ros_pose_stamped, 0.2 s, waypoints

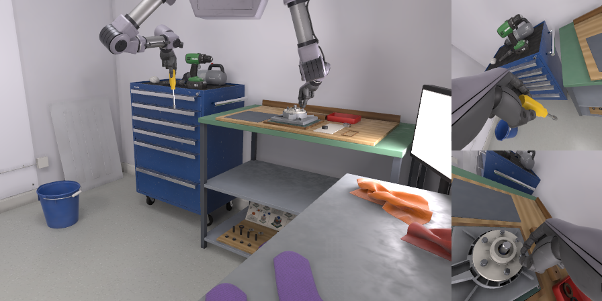R 438 -306 945, 0 7 -100, 90 43 3, 0, tips 15 38 124, 21 56 125, 5 45 65, -12 43 57, -28 39 52. L 321 361 1088, 0 0 -100, -98 -17 0, 20, tips 15 -28 124, 22 -63 125, 5 -62 125, -12 -43 56, -28 -40 50. Base. Camera -1446 -301 1243, 94 20 -29, 21 -98 1
right_pose: {position: {x: 0.4384, y: -0.3064, z: 0.9449}, orientation: {x: -0.533, y: -0.845, z: -0.031, w: 0.019}}
right_gripper: {position: 0.0000}
right_thumb: {thumb_x: 0.0147, thumb_y: 0.0376, thumb_z: 0.1240}
right_index: {index_x: 0.0212, index_y: 0.0555, index_z: 0.1245}
right_middle: {middle_x: 0.0050, middle_y: 0.0446, middle_z: 0.0647}
right_ring: {ring_x: -0.0117, ring_y: 0.0426, ring_z: 0.0574}
right_little: {little_x: -0.0275, little_y: 0.0393, little_z: 0.0519}
left_pose: {position: {x: 0.3210, y: 0.3612, z: 1.0877}, orientation: {x: 0.766, y: -0.642, z: 0.000, w: 0.000}}
left_gripper: {position: 0.0203}
left_thumb: {thumb_x: 0.0148, thumb_y: -0.0276, thumb_z: 0.1243}
left_index: {index_x: 0.0219, index_y: -0.0633, index_z: 0.1252}
left_middle: {middle_x: 0.0050, middle_y: -0.0625, middle_z: 0.1250}
left_ring: {ring_x: -0.0118, ring_y: -0.0428, ring_z: 0.0557}
left_little: {little_x: -0.0277, little_y: -0.0401, little_z: 0.0505}
base: {forward: 0.0000, left: 0.0000, turn_left: 0.000}

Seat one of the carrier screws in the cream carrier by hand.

right_pose: {position: {x: 0.4398, y: -0.3055, z: 0.9439}, orientation: {x: -0.533, y: -0.845, z: -0.030, w: 0.021}}
right_thumb: {thumb_x: 0.0166, thumb_y: 0.0437, thumb_z: 0.1224}
right_index: {index_x: 0.0211, index_y: 0.0493, index_z: 0.1224}
right_middle: {middle_x: 0.0050, middle_y: 0.0447, middle_z: 0.0648}
right_ring: {ring_x: -0.0116, ring_y: 0.0427, ring_z: 0.0574}
right_little: {little_x: -0.0271, little_y: 0.0386, little_z: 0.0526}
left_pose: {position: {x: 0.3210, y: 0.3612, z: 1.0880}, orientation: {x: 0.766, y: -0.642, z: 0.000, w: 0.000}}
left_gripper: {position: 0.0055}
left_thumb: {thumb_x: 0.0204, thumb_y: -0.0656, thumb_z: 0.1074}
left_index: {index_x: 0.0199, index_y: -0.0411, index_z: 0.1161}
left_middle: {middle_x: 0.0050, middle_y: -0.0463, middle_z: 0.1170}
left_ring: {ring_x: -0.0117, ring_y: -0.0428, ring_z: 0.0556}
left_little: {little_x: -0.0275, little_y: -0.0402, little_z: 0.0504}
base: {forward: 0.0000, left: 0.0001, turn_left: 0.000}
